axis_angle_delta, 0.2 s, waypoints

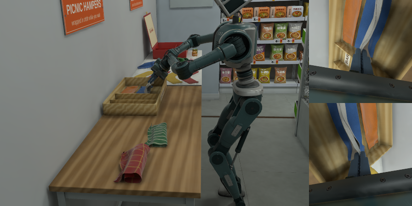R 567 -165 108, 69 -1 -73, 73 -2 69, 2. L 568 -11 108, 69 -2 -72, -72 1 -69, 2. Base. Camera 261 2065 706, 13 -93 -34, -99 -12 -4

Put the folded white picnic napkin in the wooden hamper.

right position: -0.3 0.0 -2.1; rotation: 0.05 1.00 0.00 5.1; gripper: 0.0
left position: -0.3 0.0 -2.1; rotation: 0.00 1.00 0.00 4.7; gripper: 0.0
base: 0.0 0.0 0.0
